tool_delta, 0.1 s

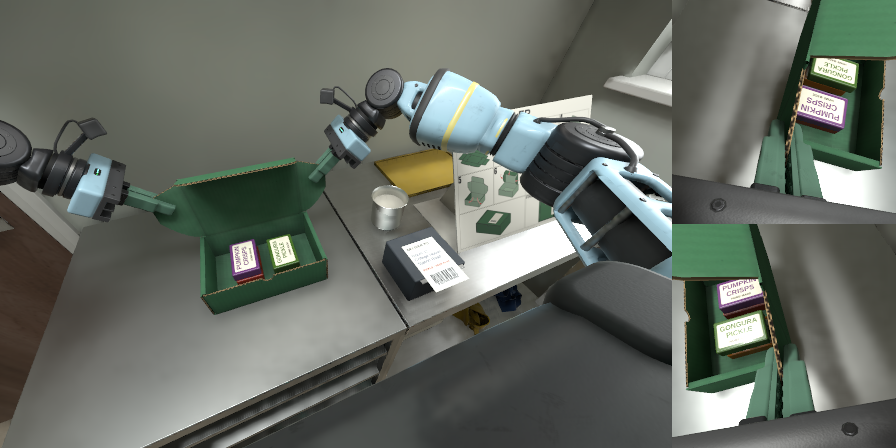R -45 321 469, -68 71 -20, -29 0 96, 2. L -317 321 366, 64 71 30, 43 0 -90, 2. Base. Head -22 45. Camera 1393, 0 71 71, 100 0 0

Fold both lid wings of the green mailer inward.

R499493502487500513498 L498507502513500488498
